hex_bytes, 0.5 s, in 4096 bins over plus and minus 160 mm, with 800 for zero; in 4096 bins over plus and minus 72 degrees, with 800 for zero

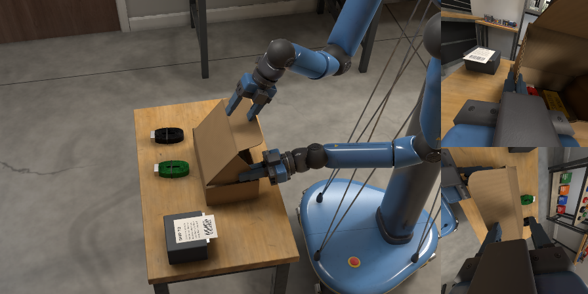R 40 1093 1104, -47 88 -9, -86 -48 -17, 61. L 46 1237 993, -97 12 -20, -20 -2 98, 6. Base. Camera 1351, -1 75 67, 100 1 0

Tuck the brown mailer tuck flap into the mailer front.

7F77BAB4F94D7F87F758D7F67FE800800800800FFF800800800
